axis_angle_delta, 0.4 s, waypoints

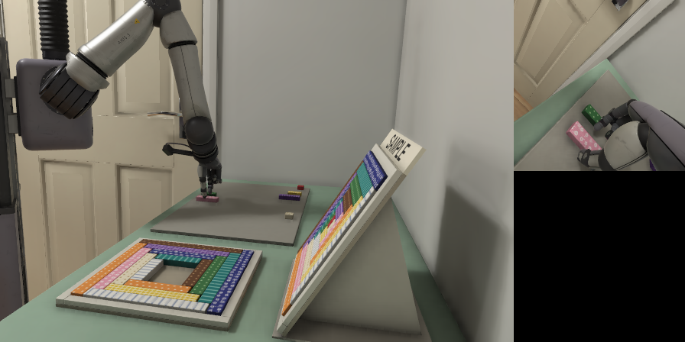R 396 -164 34, 0 0 -100, 65 76 0, 19, tips 12 17 105, 13 61 105, 5 36 63, -8 34 55. Base. Camera 18 -1165 302, 46 87 -19, 89 -46 3

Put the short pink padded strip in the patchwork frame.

position: 0.0 0.0 -1.5; rotation: -0.06 -0.05 -1.00 0.4; gripper: 1.0; thumb: 0.0 0.7 0.0; index: 0.0 -0.7 0.0; middle: 0.0 0.0 -0.1; ring: 0.0 0.0 0.0
base: 0.0 0.0 0.0
